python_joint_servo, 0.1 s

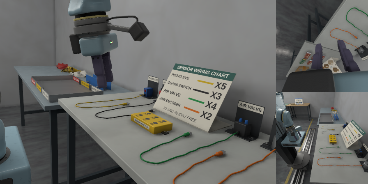R joints 31 2 -26 116 -6 62 145, 292 -309 271, 20 -6 -98, 70 70 11, 32. Torso joints 522. Base. Camera 110 -685 351, 57 79 -23, 82 -57 7
arm.servo_j([0.549, 0.036, -0.460, 2.030, -0.097, 1.089, 2.529])
arm.gripper.move(0.032)
torso.move(0.522)
base.move(0.000, 0.000, 0.000)

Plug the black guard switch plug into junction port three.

arm.servo_j([0.490, 0.015, -0.398, 2.105, 0.098, 0.948, 2.481])
